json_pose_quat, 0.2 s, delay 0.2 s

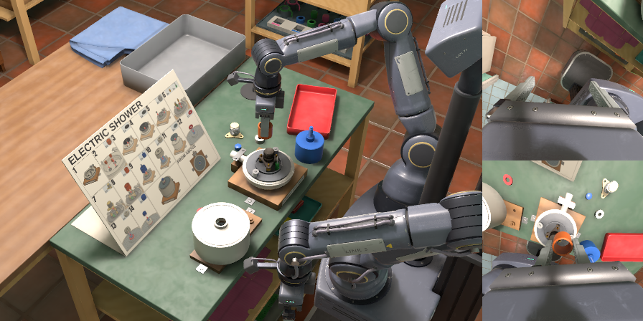R 437 -27 184, 0 0 -100, 45 -89 0, 38. L 129 370 113, 0 0 -100, 42 -91 0, 110. Base. Camera -177 1031 1277, 39 -59 -71, -84 -55 0
{"right": {"position": [0.437, -0.027, 0.184], "rotation": [0.000, 0.973, 0.231, 0.002], "gripper": 0.038}, "left": {"position": [0.129, 0.370, 0.113], "rotation": [0.001, 0.977, 0.215, -0.001], "gripper": 0.110}, "base": [0.000, 0.000, 0.000]}

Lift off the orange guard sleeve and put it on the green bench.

{"right": {"position": [0.529, -0.089, 0.160], "rotation": [-0.001, 0.956, 0.294, -0.001], "gripper": 0.033}, "left": {"position": [0.130, 0.370, 0.113]}, "base": [0.000, 0.000, 0.001]}
